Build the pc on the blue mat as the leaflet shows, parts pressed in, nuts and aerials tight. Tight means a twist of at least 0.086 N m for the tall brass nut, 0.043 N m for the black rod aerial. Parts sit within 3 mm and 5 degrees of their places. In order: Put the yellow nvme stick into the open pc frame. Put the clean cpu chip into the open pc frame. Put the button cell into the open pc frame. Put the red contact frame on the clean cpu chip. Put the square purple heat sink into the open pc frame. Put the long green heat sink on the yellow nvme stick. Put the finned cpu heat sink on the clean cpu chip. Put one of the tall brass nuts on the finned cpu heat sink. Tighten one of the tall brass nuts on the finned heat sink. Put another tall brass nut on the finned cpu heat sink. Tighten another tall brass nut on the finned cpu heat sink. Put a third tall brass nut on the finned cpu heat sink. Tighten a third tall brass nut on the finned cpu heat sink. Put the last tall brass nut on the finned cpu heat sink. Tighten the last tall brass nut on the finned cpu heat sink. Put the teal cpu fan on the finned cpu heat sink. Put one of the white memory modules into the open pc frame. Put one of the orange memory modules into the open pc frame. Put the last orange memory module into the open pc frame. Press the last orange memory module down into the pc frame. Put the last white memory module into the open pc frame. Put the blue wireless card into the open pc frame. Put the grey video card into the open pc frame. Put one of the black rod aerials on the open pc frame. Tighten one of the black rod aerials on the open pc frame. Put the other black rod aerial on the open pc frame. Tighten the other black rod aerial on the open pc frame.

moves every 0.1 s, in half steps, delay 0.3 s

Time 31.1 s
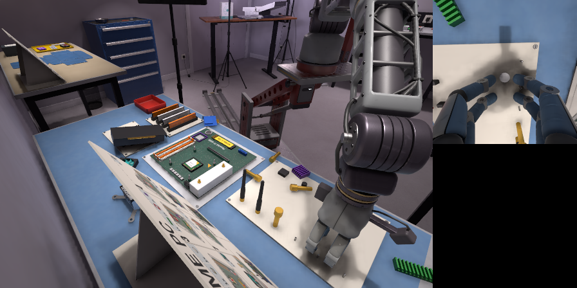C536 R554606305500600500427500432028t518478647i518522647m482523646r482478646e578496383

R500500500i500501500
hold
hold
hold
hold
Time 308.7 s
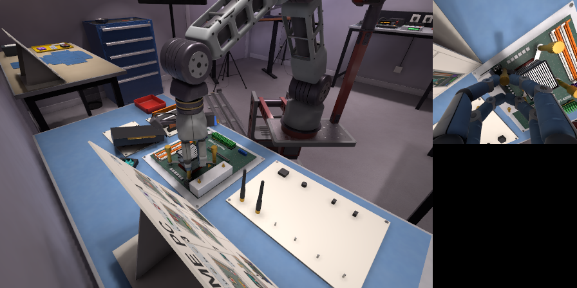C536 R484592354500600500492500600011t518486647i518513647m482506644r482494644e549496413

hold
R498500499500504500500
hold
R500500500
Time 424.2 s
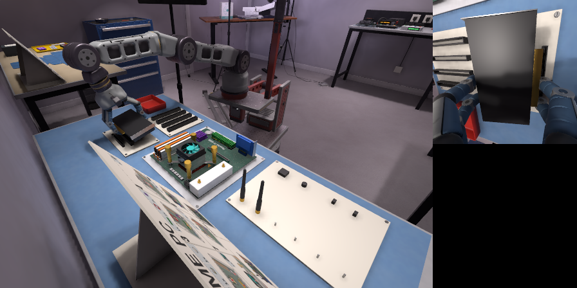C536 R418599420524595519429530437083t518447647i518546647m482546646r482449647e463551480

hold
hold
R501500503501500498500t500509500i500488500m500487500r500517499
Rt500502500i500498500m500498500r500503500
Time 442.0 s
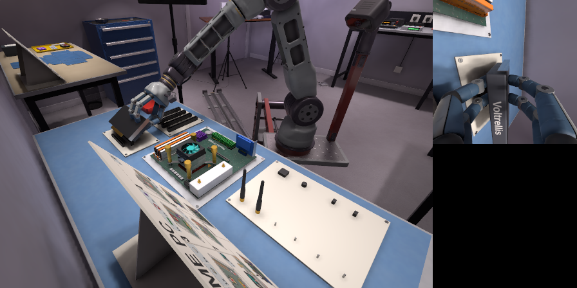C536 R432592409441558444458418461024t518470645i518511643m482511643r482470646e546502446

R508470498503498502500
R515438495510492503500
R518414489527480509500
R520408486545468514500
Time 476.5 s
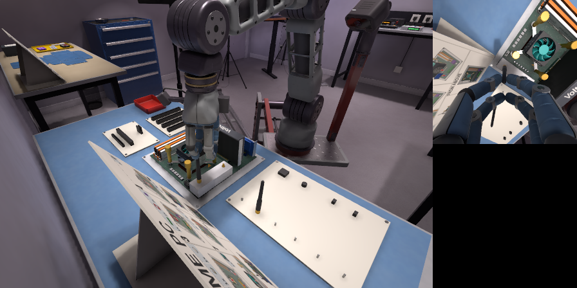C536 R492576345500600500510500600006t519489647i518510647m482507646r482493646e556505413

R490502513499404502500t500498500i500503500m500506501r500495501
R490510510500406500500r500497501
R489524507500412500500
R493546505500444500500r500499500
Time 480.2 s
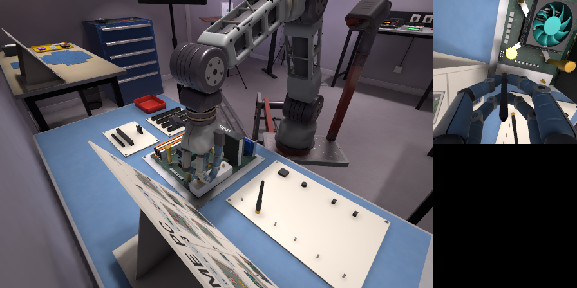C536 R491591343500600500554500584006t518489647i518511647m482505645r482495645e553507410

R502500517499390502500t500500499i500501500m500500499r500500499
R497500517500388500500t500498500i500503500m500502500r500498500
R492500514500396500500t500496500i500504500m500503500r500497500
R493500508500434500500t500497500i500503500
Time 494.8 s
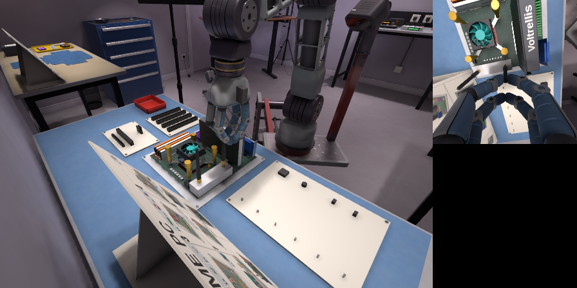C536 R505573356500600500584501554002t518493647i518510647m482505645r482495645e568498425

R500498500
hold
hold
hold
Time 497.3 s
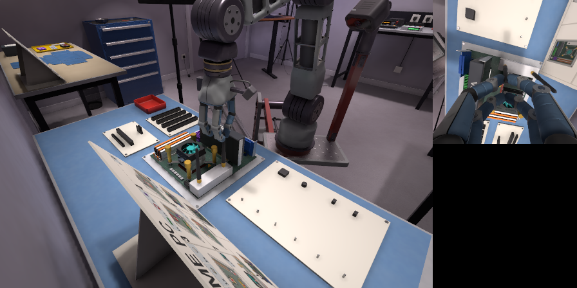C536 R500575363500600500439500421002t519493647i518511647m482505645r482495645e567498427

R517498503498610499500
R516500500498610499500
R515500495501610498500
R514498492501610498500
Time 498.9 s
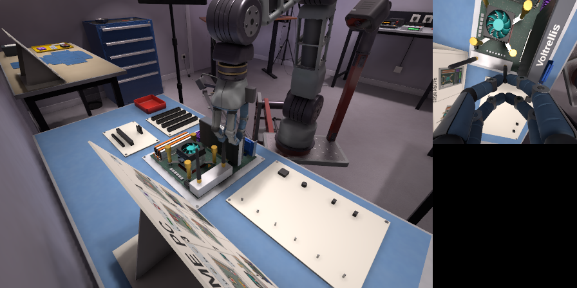C536 R507575358500600500551500586001t518492647i518510647m482505645r482495645e569497427

R501500503500494500500t500504498i500495498m500496498r500504498
R501500505500482500500t500499500i500499500m500501500r500499500
R503500511500444500500i500501500
R503500515502406501500t500500499
R502500517501390503500t500500499i500501500m500501500r500499500
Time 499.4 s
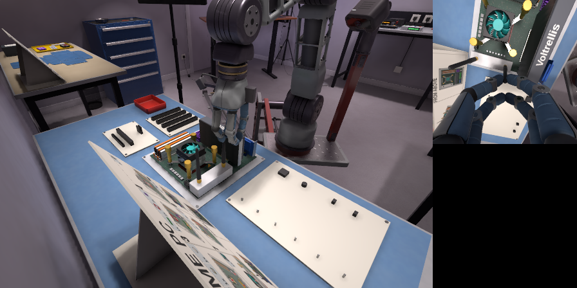C536 R507575358500600500549500587003t518491647i518510647m482506646r482494646e569497427

R499500518500388500500t500498500i500503500m500503500r500497500
R495500518500388500500t500496500i500504500m500505500r500495500
R491500516500386500500i500503499
R489500512500386500500t500498499i500501500m500504501r500496501
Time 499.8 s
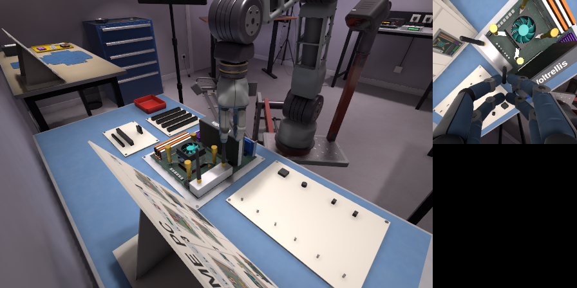C536 R507575361499600500485500599007t518488647i518511647m482508646r482492646e571497428

R487500511500388500500t500500499
R484500507499388502500t500501500
R482500503499386502500
R482500499502386501500r500499500
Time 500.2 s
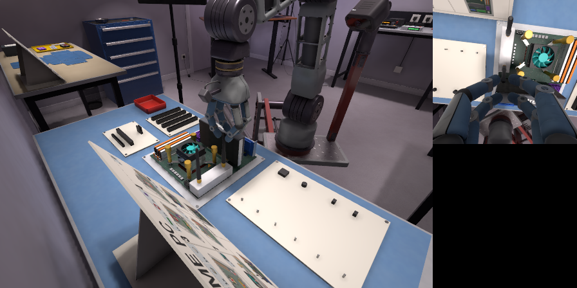C536 R505575364500600500416500555013t518485647i518514647m482513646r482487646e571496430

R483500497502388501500
R485500494499388502500
R485500489499386502500
R489500487500386500500
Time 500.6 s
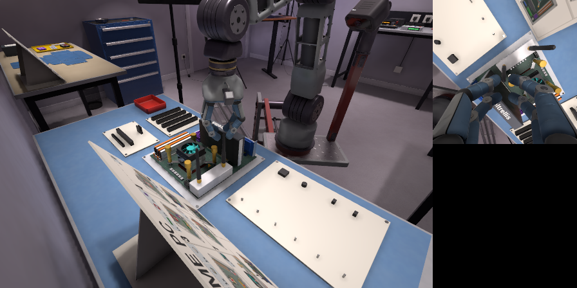C536 R502575365500600500403500475012t518486647i518514647m482513647r482486647e569497429

R493502484500388500500
R494500483500388500500
R498500483501386503500
R503500483499386502500
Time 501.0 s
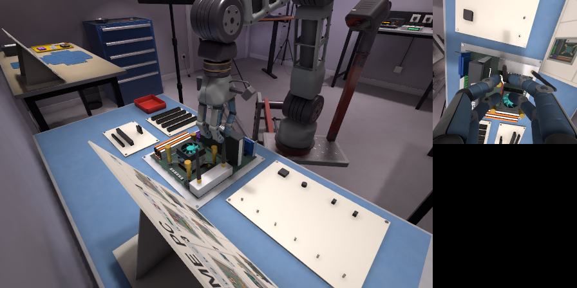C536 R499575363500600500454500411012t518486647i518514647m482513647r482486646e567498427

R504500484500388500500
R506500485500388500500
R512500486500388500500
R515500490499386502500
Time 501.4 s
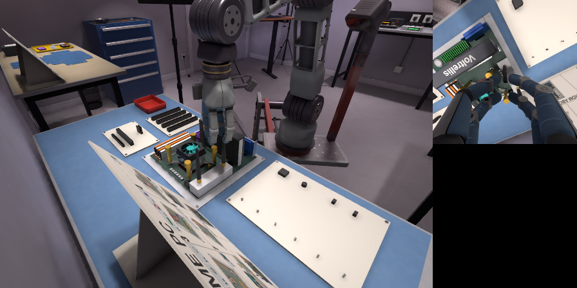C536 R499575359500600500535500406012t518486647i518514647m482513647r482486646e565498425

R516500493499386502500
R518498497501388503500
R517500498502388501500
R517500503500388500500
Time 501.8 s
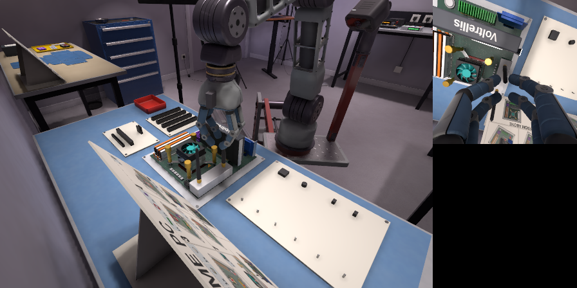C536 R501575356500600500593500463012t518486647i518514647m482513647r482486646e565499424

R515502506500394500500
R510500506500432500500
hold
hold
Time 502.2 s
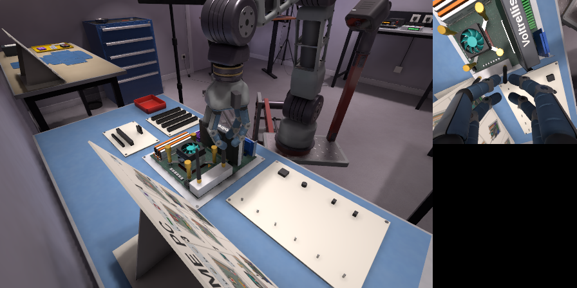C536 R505575356500600500590500543012t518486647i518514647m482513647r482486646e567498425

hold
R498500499t500504500i500496500m500497500r500503500
R497500498500502500500t500506500i500494500m500495500r500505500
R498500499499504502500t500506500m500495500
R500498500499504502500t500506500i500499500m500495500r500505500
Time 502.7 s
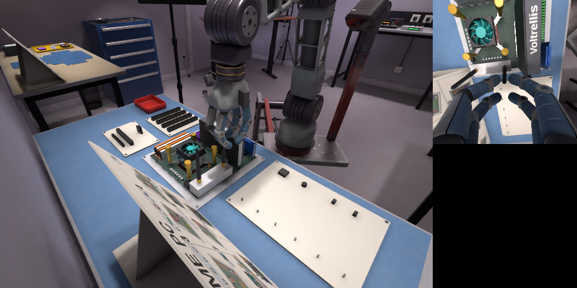C536 R506575357500600500580500560012t518486647i518514647m482513647r482486646e568498425

R500498500500506500500t500501499i500499499m500495500r500505500
R498500499501510498500r500505500
R497500498500518500500t500506498i500492497m500495498r500504498
R495500497500532500500t500512496i500485494m500488494r500511494
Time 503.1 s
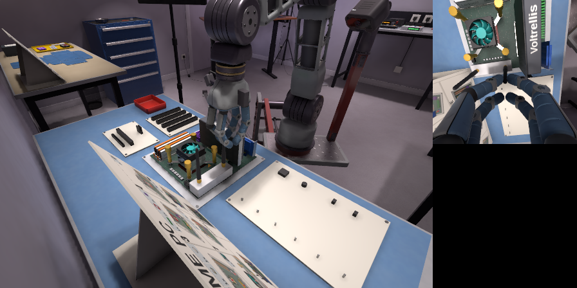C536 R506575357499600500581501558004t518491648i518512648m482508647r482492647e568498425

R491500495500564500500t500516493i500478490m500482490r500517490
R487500495498594499500i500477489m500482490r500518490
R485500498498608499500r500517491
R484500500501610498500i500478489
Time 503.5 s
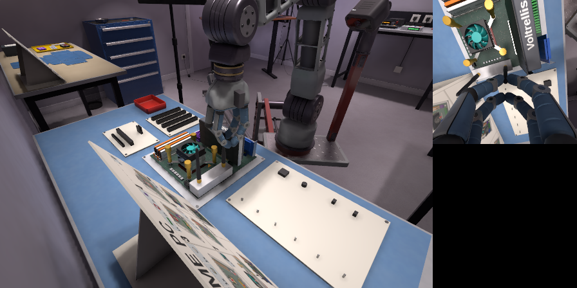C536 R505575356500600500591500541002t518493647i518511647m482505646r482494646e568498425

R485500503501610498500
R484500507500610500500
R485500510500612500500
R489500512498612499500
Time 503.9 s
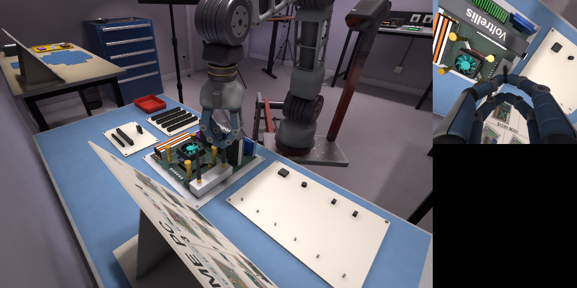C536 R501575356500600500593500464001t518493647i518510647m482505646r482494646e566499424

R490500513498610499500
R492500514500610500500
R497500514500610500500
R498500515500612500500
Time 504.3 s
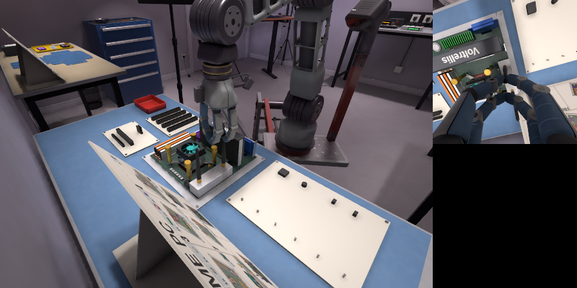C536 R499575359500600500538500407001t518493647i518510647m482505646r482494646e565499424

R503500515500612500500
R505500515500612500500
R507500511500610500500
R510500510500610500500
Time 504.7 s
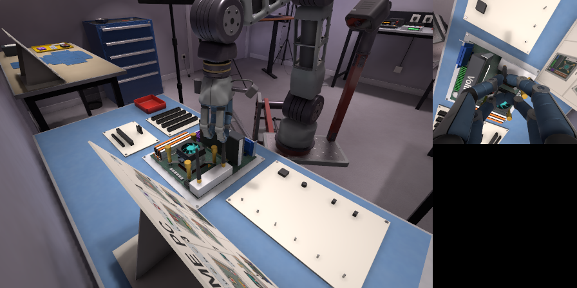C536 R499575362500600500458500409001t519492647i518510647m482505646r482494646e566498426

R512500507500612500500
R513500505500612500500
R513500501500612500500t500516492i500480490
R514500499500612500500
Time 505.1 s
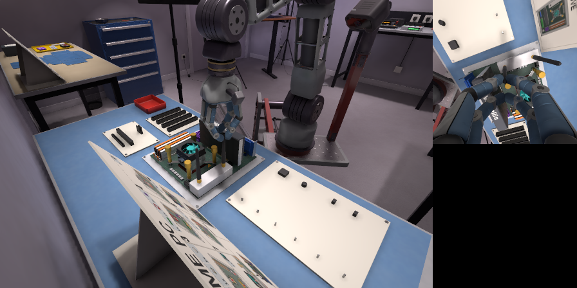C536 R502575364500600500405500468001t518492647i518509647m482505646r482494646e568497428

R514500496500610500500
R511500493500610500500
R510500490499612497500
R507500488499612497500
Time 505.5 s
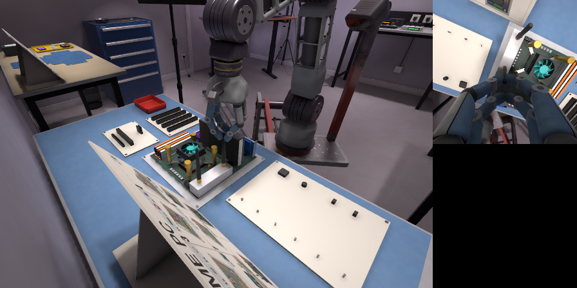C536 R505575364500600500412500548001t518491647i518509647m482505646r482494646e570497430

R503500486501612498500
R502500485500610500500
R499500486500610500500
R496500486501604498500
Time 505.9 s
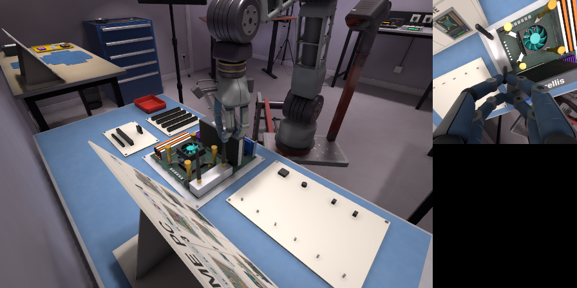C536 R507575361500600499475501597001t518492647i518509647m482505646r482494646e571497429

R496500491501566498500t500514493i501483492m500485492r500514493
R499500497500524500500t500513494i501485493m500487493r500512494
Rt500511495i501487494m500489494r500510495
Rt500509496i501491496m500493496r500506497
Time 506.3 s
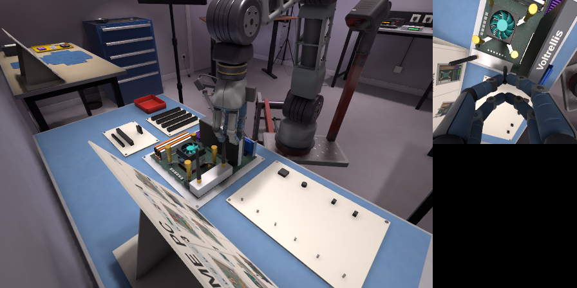C536 R507575358500600500548500587001t518492647i518509647m482505646r482494646e569497427

Rt500507498i501493498m500495498r500505498
R502500501500494500500t500502499i500497499m500498499r500502499
R501500503500482500500t500500499i500499500m500499500r500501500
R502500508500446500500t500500499i500500499m500500499r500499500
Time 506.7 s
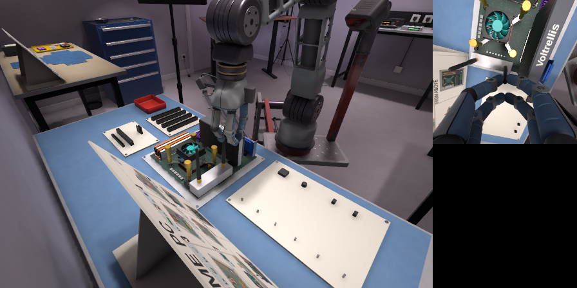C536 R507575358500600499552501585002t518492647i518510647m482505646r482494646e569497427

R504500514500410500500t500499500m500501500
R503500515502392501500i500501500r500499500
R499500518501388503500t500497500i500503500m500503500r500498500
R496500519499386502500t500495499i500505500m500506500r500495500
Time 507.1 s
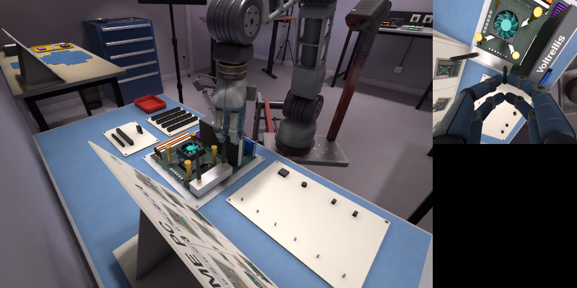C536 R507575359500600500526500596005t518490647i518511647m482507646r482492646e570497427

R493500517500386500500i500503500
R489500512500388500500r500496500
R485500510500388500500t500501500m500502501
R484500507499386502500t500501500i500499500
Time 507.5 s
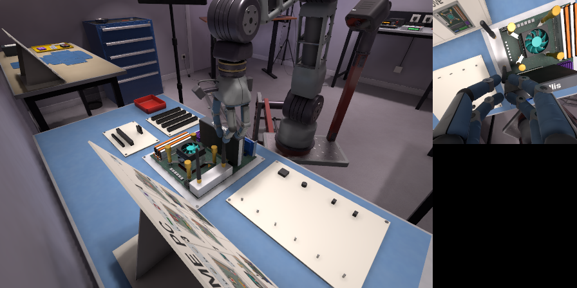C536 R507575363500600500447500585012t518486647i518514647m482511646r482489646e571496430

R482500503501386503500
R482500499501386503500
R483500497502388501500
R485500494500388500500
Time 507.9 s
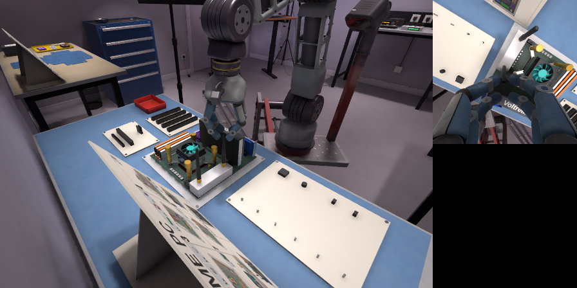C536 R504575365500600499401500517013t518486647i518514647m482514647r482487646e570497430

R485500489500386500500
R487500486499386502500
R492500486499388502500
R496500484499388502500
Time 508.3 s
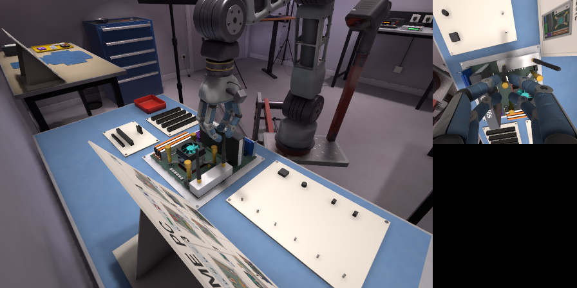C536 R500575364500600500421500439012t518486647i518514647m482514647r482486646e568497428

R498500483502386501500
R501500482502386501500
R504500484499388502500
R509500484499388502500
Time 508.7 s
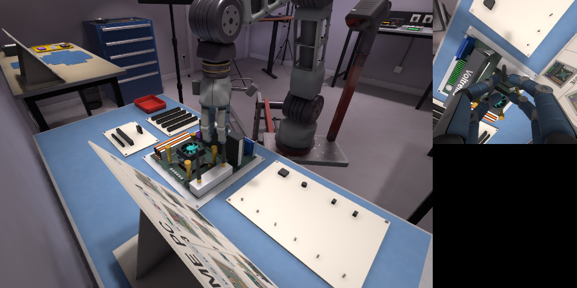C536 R499575360500600499493499400012t518486647i518514647m482514647r482486646e566498426

R512500486500386500500
R513500489502386501500
R515500495499388502500
R518500497499388502500
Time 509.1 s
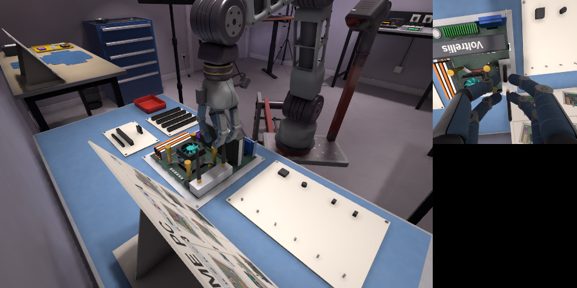C536 R500575357500600500569500428012t518486647i518514647m482514647r482486646e565499424

R517500498500388500500
R517500503502386501500
R515500506499394502500
R509500505499434502500
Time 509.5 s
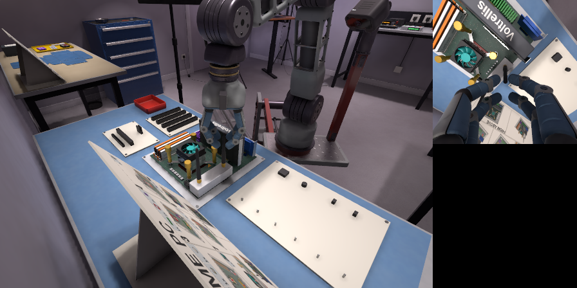C536 R503575356500600500600500503012t518486647i518514647m482514647r482486646e566498424

R502500501500476500500
R500500500
hold
Rt500502500i500498500m500498500r500501501
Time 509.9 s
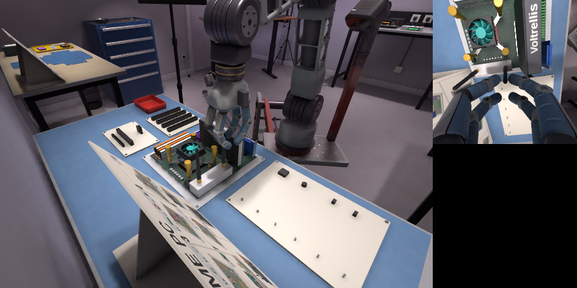C536 R506575357499600500580501559012t518486647i518514647m482514647r482486646e568498425

Rt500505500i500494500m500494500r500504501
R502500501500502500500
Rt500505500i500497500m500494500r500506500
R500500500500502500500t500501500i500500499m500494499r500506499
R498500499500506500500t500503499i500495498m500496498r500504498
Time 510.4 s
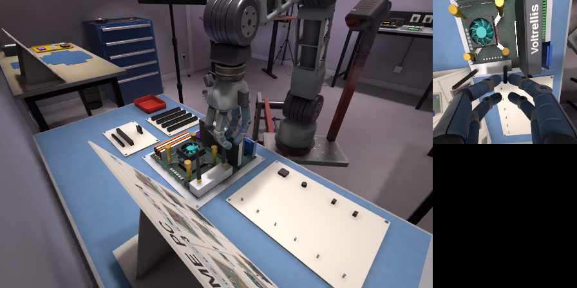C536 R506575357500600500580500560008t518488647i518512647m482512647r482487647e568498425

R498500499500510500500t500507496i500486494m500490495r500510495
R497500498500520500500t500512494i500480491m500484491r500516491
R495500497500534500500t500514493i500478489m500482490r500518490
R491500495501564498500
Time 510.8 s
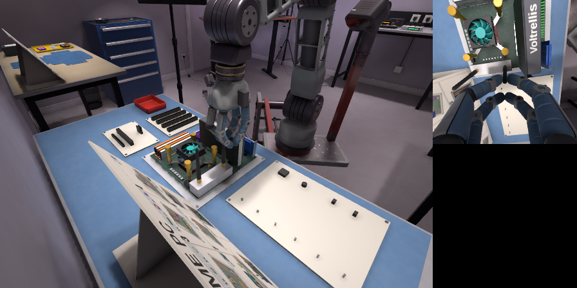C536 R506575357500600500582500558005t518490647i518511647m482506647r482492647e568498425

R486500497501592498500i500479490r500517491
R483500497500606500500
R481500501500610500500
R482500503500610500500
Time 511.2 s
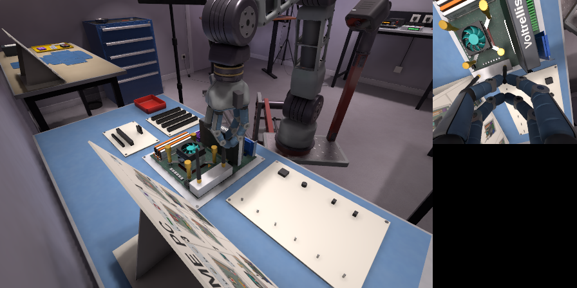C536 R505575356500600500595500532001t518491646i518509647m482505645r482494645e567498425

R484500507500610500500
R485500510500610500500
R488500514500610500500
R491500516500612500500
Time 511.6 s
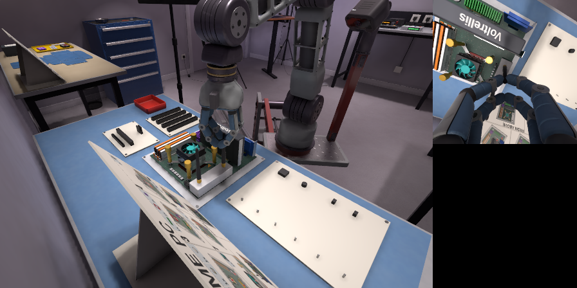C536 R501575356500600500589500455001t518492646i518509647m482505645r482494645e565499423

R493500517500612500500
R497500517500610500500
R500500516500610500500
R502500517501610498500
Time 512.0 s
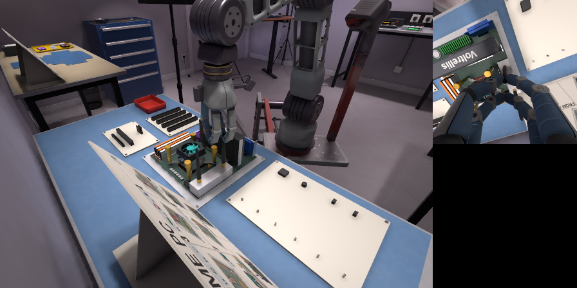C536 R499575359500600500528500404001t518492646i518509647m482505645r482494645e565499424

R504500516501610498500
R508500514500610500500
R512500511500612500500
R516500509500612500500
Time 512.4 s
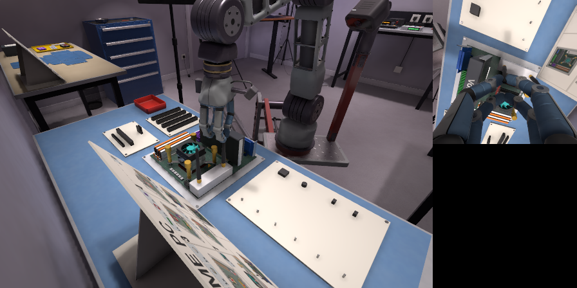C536 R500575362500600500449500414001t518491646i518509647m482505645r482494645e566498426

R515500506500610500500
R515500502500610500500
R516500500501610498500
R516500496501612498500
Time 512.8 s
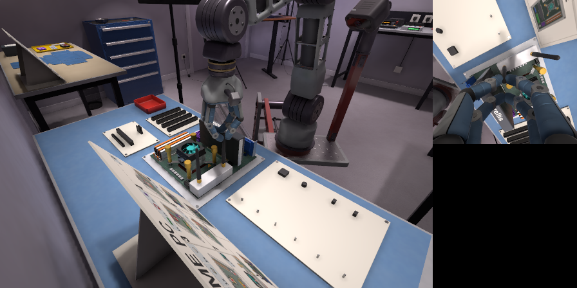C536 R502576364500600500402500479001t518491646i518508647m482505645r482494645e569497429

R514500492501612498500
R512500491500610500500
R510500487500610500500
R506500485501612498500
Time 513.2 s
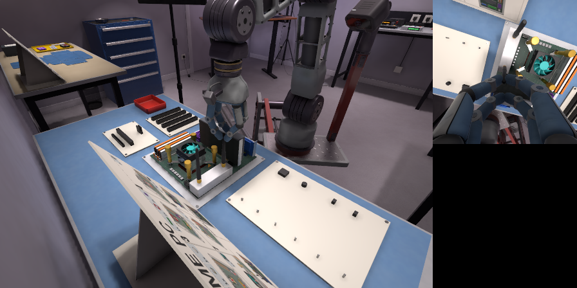C536 R506576364500600500417500556001t518490646i518508647m482505645r482494645e571496430

R503500483501612498500
R500500484500610500500
R497500485500602500500
R496500491500566500500
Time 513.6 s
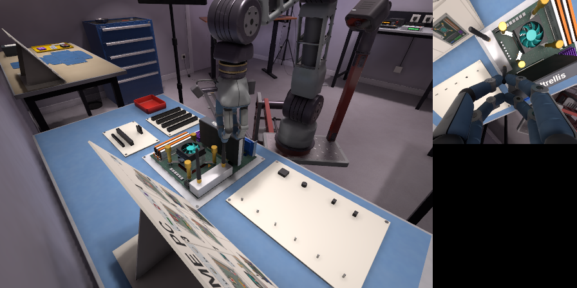C536 R507576361500600500485500599001t518490646i518508647m482505645r482494645e571497428

hold
hold
hold
R500500500500494500500t500507497i500490496m500491496r500509496
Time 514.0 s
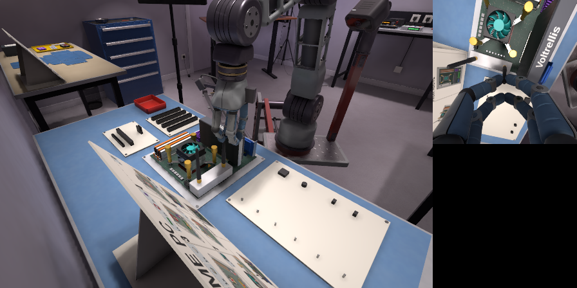C536 R507576358500600500551500586001t518491646i518508647m482505645r482494645e569497426

R502500501500484500500t500501500i500499500m500499500r500501500
R503500506500452500500t500499500i500501500m500501500r500499500
R505500512500420500500
R503500515500400500500t500499499i500500499m500501499r500500499
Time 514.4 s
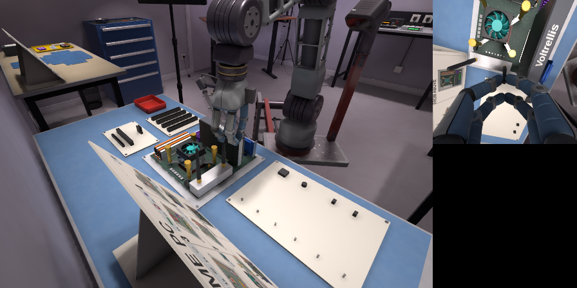C536 R507576358500600500551500586002t518491646i518508647m482505645r482494645e569497426

R500500516500394500500i500501499r500499499
R496500516500390500500t500495500i500505500m500505500r500495500
R493500517500388500500t500494500i500506500m500507501r500494501
R489500515500388500500t500496500i500504500m500507501r500494501
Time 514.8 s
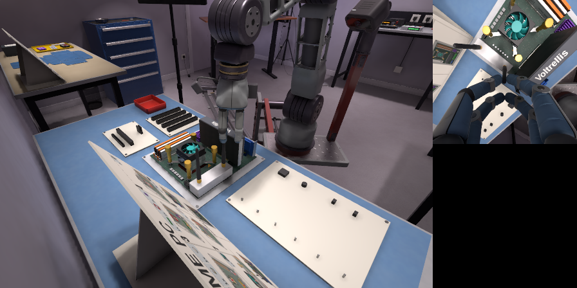C536 R508575360500600500501500600006t518489647i518510647m482507646r482492646e570497428

R487500511500390500500t500499500m500505501
R484500507500390500500t500501501
R484500504499390502500t500501500
R483500502499388502500
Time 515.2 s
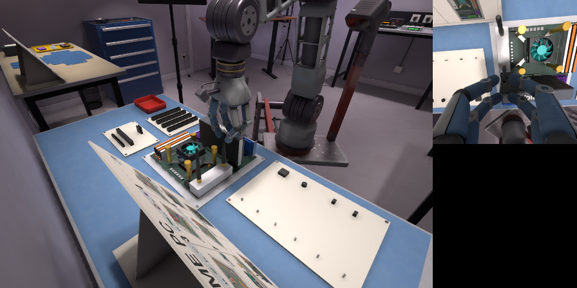C536 R506575364500600500428500569016t518483646i518515647m482513646r482487646e571496430

R484500500500388500500
R484500496500390500500
R484500491500390500500
R486500488500388500500
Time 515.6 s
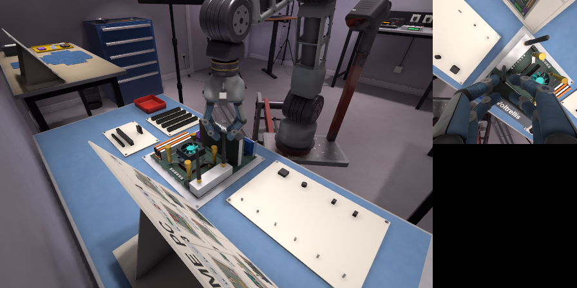C536 R503575365499600500400499495015t518484646i518515647m482515647r482485646e569497429

R489502487499388502500
R493500484499390502500
R497500485501390503500
R500500484502390501500
